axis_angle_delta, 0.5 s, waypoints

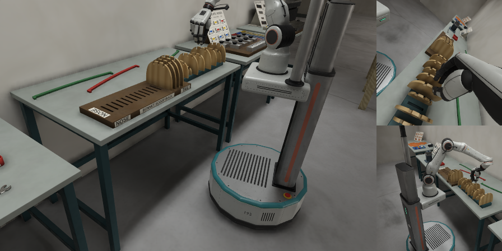R 531 -187 999, 0 0 -100, 23 97 0, 19, tips 21 47 177, 34 86 178, 9 87 178, -14 57 94, -30 56 84. Base. Camera 27 1444 1381, 28 -81 -51, -93 -36 6

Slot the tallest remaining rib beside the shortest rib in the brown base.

position: -0.1 -0.5 -1.2; rotation: -0.96 0.27 0.12 0.6; gripper: 1.9; thumb: 0.0 0.0 -0.1; index: 0.0 0.0 0.0; middle: 0.0 -0.1 0.0; ring: 0.0 0.0 0.0; little: 0.1 0.0 -0.1
base: 0.0 0.0 0.0
